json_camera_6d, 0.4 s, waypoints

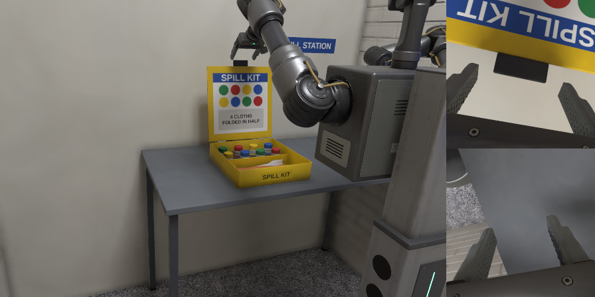R 573 -85 1373, -4 94 33, -35 -33 88, 60. L 89 -405 1451, -28 44 85, -93 8 -35, 95. Base. Camera 1340, 4 -94 -33
{"right": {"position": [0.573, -0.085, 1.373], "rotation": [-0.936, 0.078, -0.342, -0.348, -0.326, 0.879], "gripper": 0.060}, "left": {"position": [0.089, -0.405, 1.451], "rotation": [0.222, 0.895, -0.388, -0.934, 0.081, -0.348], "gripper": 0.095}, "base": [0.000, 0.000, 0.000]}

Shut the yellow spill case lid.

{"right": {"position": [0.573, -0.085, 1.373], "rotation": [-0.936, 0.078, -0.342, -0.348, -0.325, 0.879], "gripper": 0.060}, "left": {"position": [0.081, -0.392, 1.479], "rotation": [0.213, 0.895, -0.391, -0.935, 0.071, -0.346], "gripper": 0.089}, "base": [0.000, 0.000, 0.000]}
